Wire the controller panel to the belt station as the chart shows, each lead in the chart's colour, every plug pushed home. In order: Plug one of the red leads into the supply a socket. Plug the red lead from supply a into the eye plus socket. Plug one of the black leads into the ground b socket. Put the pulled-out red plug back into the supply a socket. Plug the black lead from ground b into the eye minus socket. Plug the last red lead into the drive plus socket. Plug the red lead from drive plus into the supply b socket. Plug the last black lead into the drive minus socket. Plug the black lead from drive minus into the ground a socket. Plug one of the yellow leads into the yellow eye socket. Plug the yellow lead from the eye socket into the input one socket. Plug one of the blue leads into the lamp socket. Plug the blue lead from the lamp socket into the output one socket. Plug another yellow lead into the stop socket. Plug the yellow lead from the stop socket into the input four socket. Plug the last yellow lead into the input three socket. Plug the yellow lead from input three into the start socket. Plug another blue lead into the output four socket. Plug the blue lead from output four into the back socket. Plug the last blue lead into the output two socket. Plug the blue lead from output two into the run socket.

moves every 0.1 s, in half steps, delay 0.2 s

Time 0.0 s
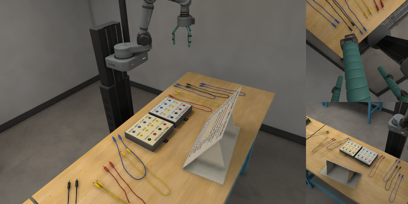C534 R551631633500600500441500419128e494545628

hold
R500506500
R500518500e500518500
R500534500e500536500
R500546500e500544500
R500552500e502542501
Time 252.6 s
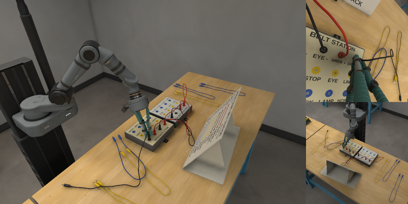C534 R484688457527584452542445427014e424584488

R499518497
R499514497502500504500
R499508497
R498500499
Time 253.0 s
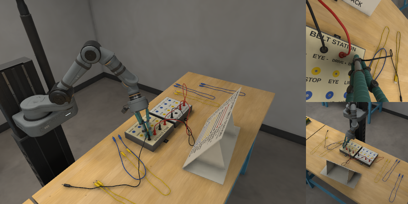C534 R484690457527583452542445428014e425585488

R497498498
R497496498
hold
hold
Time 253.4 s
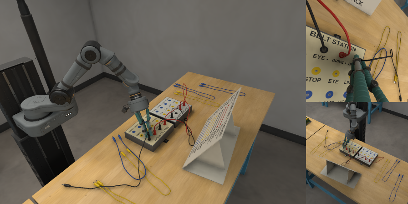C534 R484690457526584453543447427014e424584487

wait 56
R498496499500500500510
hold
hold
hold
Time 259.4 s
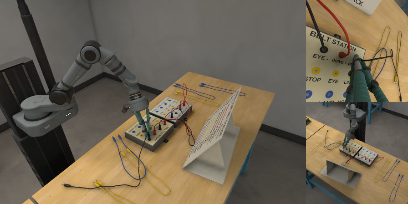C534 R484689457526585453543447427018e424584487

hold
R498492503
R496480507
R493466510
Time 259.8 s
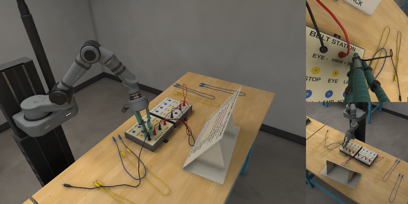C534 R483688457525585453543447427024e424584487

R491454513499500502500
R486442510501498506500
R480432506503494509500
R471420498506490516500
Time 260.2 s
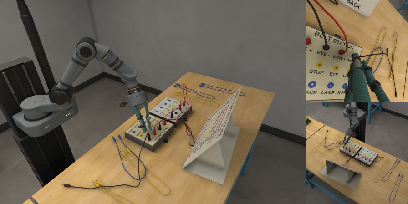C534 R482680459525585453543447427024e420580488

R462414489507486522500
R453428477510484525500
R448448459510484525500
R443474437510484525500
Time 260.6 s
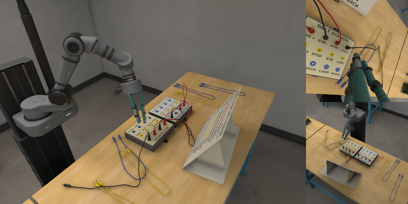C534 R473661457517590461558459430024e407572483

R438500424510484525500
R433522423511484524500
R433534427510484521500
R429540430510486521500
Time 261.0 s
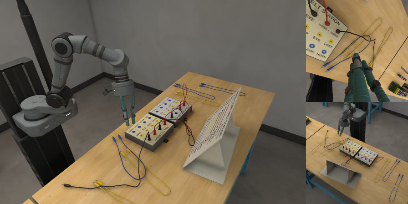C534 R462659445506595468571474435024e402570474

R429542433513486520500
R432544432514486519500
R430544431515486517500
R429544433515484517500
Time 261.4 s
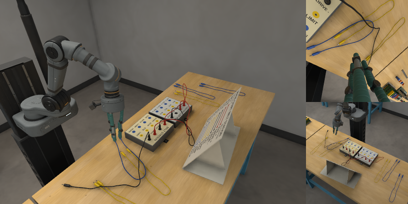C534 R445669428494598479582493443024e399570459

R429544433516484515500
R431544434518484516500
R432544432519484515500
R432544432521484516500
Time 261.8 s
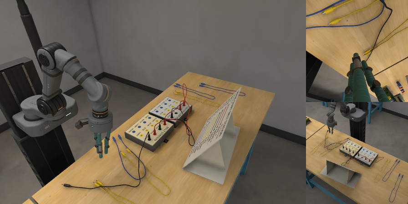C534 R431678415485598489587508452024e399572448

R431544434521482516500
R434542436519482515500
R438540441517484514500
R453530455514488512500
